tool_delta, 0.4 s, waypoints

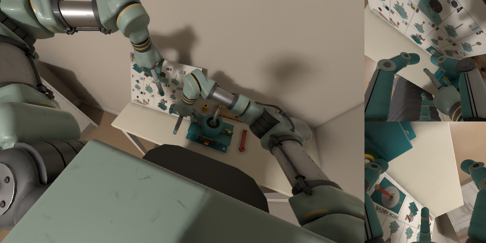R -14 522 328, -25 97 -6, -94 -26 -21, 125, tips 0 -72 146, 61 35 147, -61 35 147. L -116 341 456, 6 95 32, 65 -28 70, 78, tips 0 19 146, 17 -10 147, -90 -52 134. Base. Camera 641, 0 85 53, 100 0 0

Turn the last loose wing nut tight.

R485467491500499499498t500503501i501500500m500500500 L501501501500500500501t500500500i500500500m500500500 B500500500
